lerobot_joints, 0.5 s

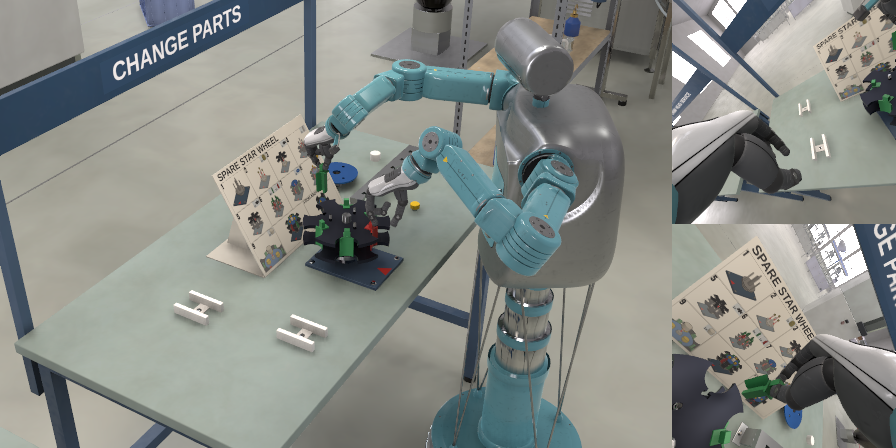R joints 97 12 -89 77 54 -107 84, 565 -114 246, -13 -23 -97, 87 -50 0, 0, tips 15 38 123, 16 56 125, 6 45 63. L joints 118 77 -86 132 82 -85 55, 401 303 346, 0 0 -100, -100 0 0, 14, tips 15 -27 124, 15 -67 125, 7 -44 74. Torso joints 372. Base. Camera 419 1889 1348, 5 -84 -54, -100 -6 1
{"right_j1.pos": 97.0, "right_j2.pos": 11.5, "right_j3.pos": -88.6, "right_j4.pos": 76.6, "right_j5.pos": 54.5, "right_j6.pos": -107.0, "right_j7.pos": 83.6, "right_grip.pos": 0, "right_thumb_x.pos": 15.4, "right_thumb_y.pos": 38.0, "right_thumb_z.pos": 123.5, "right_index_x.pos": 16.1, "right_index_y.pos": 56.4, "right_index_z.pos": 124.8, "right_middle_x.pos": 6.4, "right_middle_y.pos": 44.8, "right_middle_z.pos": 63.1, "left_j1.pos": 118.1, "left_j2.pos": 77.1, "left_j3.pos": -85.7, "left_j4.pos": 132.2, "left_j5.pos": 81.7, "left_j6.pos": -85.3, "left_j7.pos": 55.5, "left_grip.pos": 14, "left_thumb_x.pos": 14.9, "left_thumb_y.pos": -26.6, "left_thumb_z.pos": 124.3, "left_index_x.pos": 15.2, "left_index_y.pos": -66.8, "left_index_z.pos": 125.4, "left_middle_x.pos": 6.7, "left_middle_y.pos": -43.5, "left_middle_z.pos": 73.7, "t1.pos": 372.5, "forward.pos": 0.0, "left.pos": 0.0, "turn_left.pos": 0.0}

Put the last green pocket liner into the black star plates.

{"right_j1.pos": 97.1, "right_j2.pos": 11.5, "right_j3.pos": -88.6, "right_j4.pos": 76.6, "right_j5.pos": 54.4, "right_j6.pos": -107.0, "right_j7.pos": 83.6, "right_grip.pos": 0, "right_thumb_x.pos": 18.5, "right_thumb_y.pos": 63.8, "right_thumb_z.pos": 111.8, "right_index_x.pos": 21.3, "right_index_y.pos": 30.8, "right_index_z.pos": 112.0, "right_middle_x.pos": 6.4, "right_middle_y.pos": 44.8, "right_middle_z.pos": 63.0, "left_j1.pos": 118.1, "left_j2.pos": 77.4, "left_j3.pos": -85.7, "left_j4.pos": 132.3, "left_j5.pos": 81.7, "left_j6.pos": -85.2, "left_j7.pos": 55.2, "left_grip.pos": 14, "left_thumb_x.pos": 14.9, "left_thumb_y.pos": -26.3, "left_thumb_z.pos": 124.7, "left_index_x.pos": 14.9, "left_index_y.pos": -67.0, "left_index_z.pos": 125.7, "left_middle_x.pos": 6.6, "left_middle_y.pos": -43.6, "left_middle_z.pos": 73.9, "t1.pos": 372.5, "forward.pos": -10.2, "left.pos": 19.1, "turn_left.pos": 3.5}
